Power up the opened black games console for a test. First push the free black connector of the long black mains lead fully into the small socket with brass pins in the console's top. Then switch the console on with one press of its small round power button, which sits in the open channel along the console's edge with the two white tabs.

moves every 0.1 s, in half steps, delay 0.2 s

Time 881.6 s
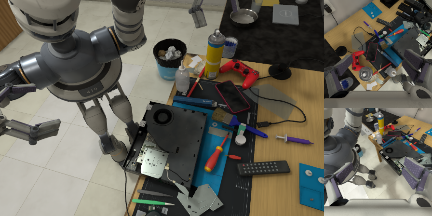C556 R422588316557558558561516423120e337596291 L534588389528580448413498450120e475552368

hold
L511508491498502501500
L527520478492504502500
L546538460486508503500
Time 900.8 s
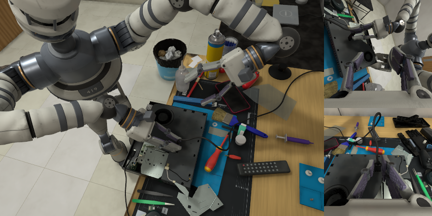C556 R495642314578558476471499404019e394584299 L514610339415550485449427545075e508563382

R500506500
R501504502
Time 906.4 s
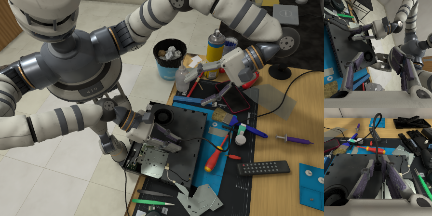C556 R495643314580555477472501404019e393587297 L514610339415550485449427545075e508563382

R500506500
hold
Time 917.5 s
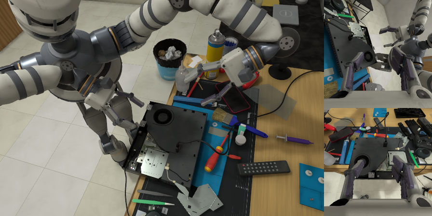C556 R465628333572566477470500405075e378567302 L514610339415550485449427545075e508563382

hold
hold
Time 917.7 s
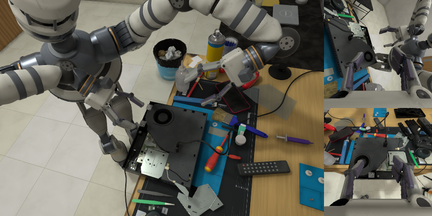C556 R465628333572566477470500405075e378567302 L514610339415550485449427545075e508563382

hold
hold
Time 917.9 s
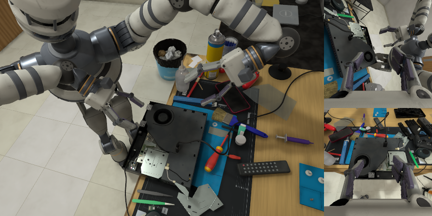C556 R465628333572566477470500405075e378567302 L514610339415550485449427545075e508563382

hold
hold
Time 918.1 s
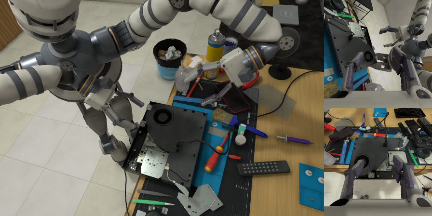C556 R465628333572566477470500405075e378567302 L514610339415550485449427545075e508563382

hold
hold
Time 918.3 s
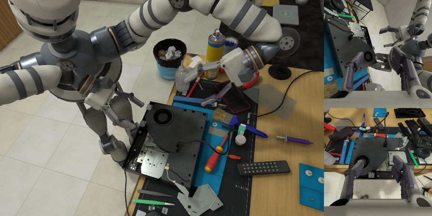C556 R465628333572566477470500405075e378567302 L514610339415550485449427545075e508563382

hold
hold
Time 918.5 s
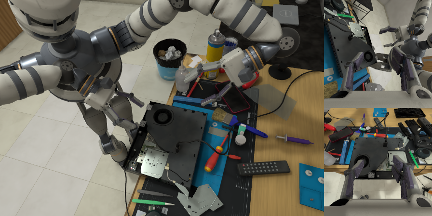C556 R465628333572566477470500405075e378567302 L514610339415550485449427545075e508563382

hold
hold
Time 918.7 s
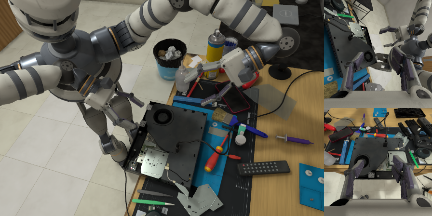C556 R465628333572566477470500405075e378567302 L514610339415550485449427545075e508563382

hold
hold
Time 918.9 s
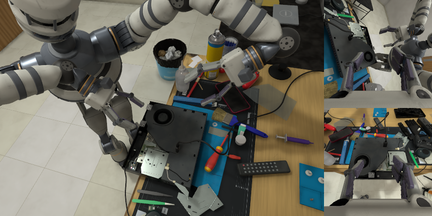C556 R465628333572566477470500405075e378567302 L514610339415550485449427545075e508563382

hold
hold
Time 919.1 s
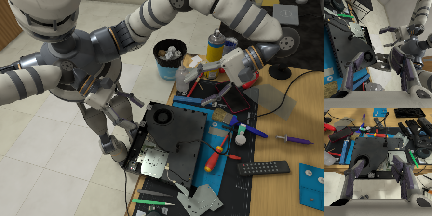C556 R465628333572566477470500405075e378567302 L514610339415550485449427545075e508563382

hold
hold
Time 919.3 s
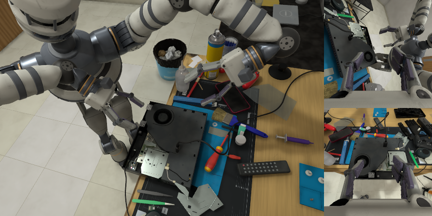C556 R465628333572566477470500405075e378567302 L514610339415550485449427545075e508563382

hold
hold
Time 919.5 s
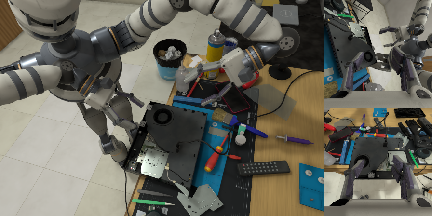C556 R465628333572566477470500405075e378567302 L514610339415550485449427545075e508563382

hold
hold
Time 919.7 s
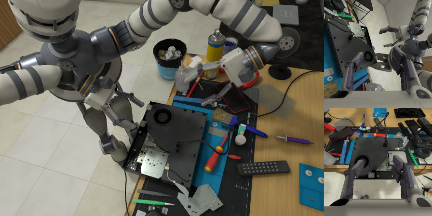C556 R465628333572566477470500405075e378567302 L514610339415550485449427545075e508563382

hold
hold
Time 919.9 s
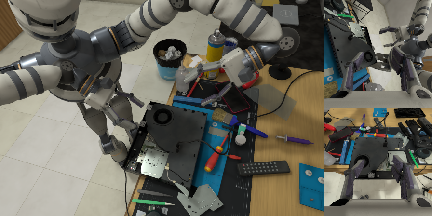C556 R465628333572566477470500405075e378567302 L514610339415550485449427545075e508563382

hold
hold
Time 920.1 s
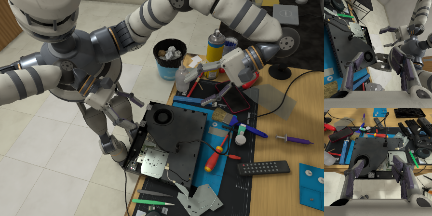C556 R465628333572566477470500405075e378567302 L514610339415550485449427545075e508563382

hold
hold
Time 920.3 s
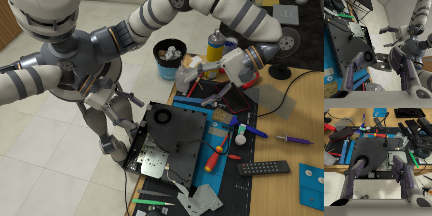C556 R465628333572566477470500405075e378567302 L514610339415550485449427545075e508563382

hold
hold
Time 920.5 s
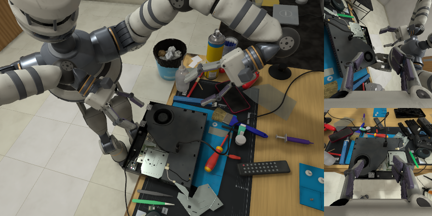C556 R465628333572566477470500405075e378567302 L514610339415550485449427545075e508563382

hold
hold
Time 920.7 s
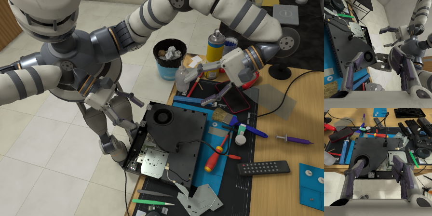C556 R465628333572566477470500405075e378567302 L514610339415550485449427545075e508563382

hold
hold
